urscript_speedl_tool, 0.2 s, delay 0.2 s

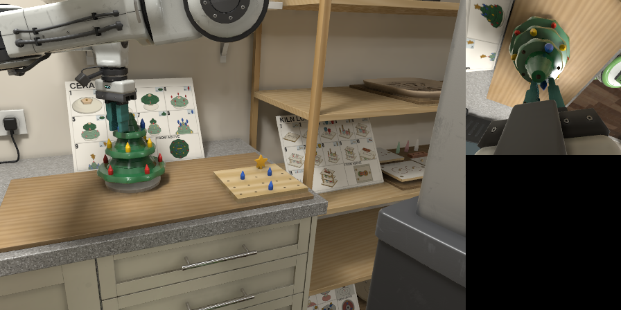R -297 262 944, 1 100 0, 88 0 -47, 22. Base. Camera 450, 1 34 94, 100 -2 0

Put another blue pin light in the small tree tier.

speedl(in_tool([0.004, 0.020, -0.114, 0.04, -0.01, -0.04]), a=5)
rq_move(195)
set_base([0.000, 0.000, 0.00])
